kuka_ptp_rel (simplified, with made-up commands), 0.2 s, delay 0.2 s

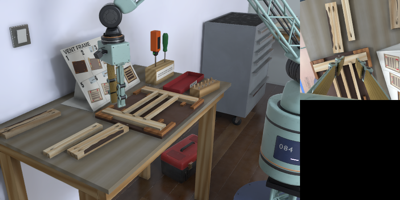R joints 52 36 92 2 53 -31, 530 -635 104, 1 3 -100, -38 -92 -3, 48. Torso joints 23. Camera 1458 133 627, -77 -50 -40, -54 84 -1

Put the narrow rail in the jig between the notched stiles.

PTP_REL {A1 -1.85, A2 3.45, A3 -6.70, A4 -0.42, A5 3.26, A6 -2.17}
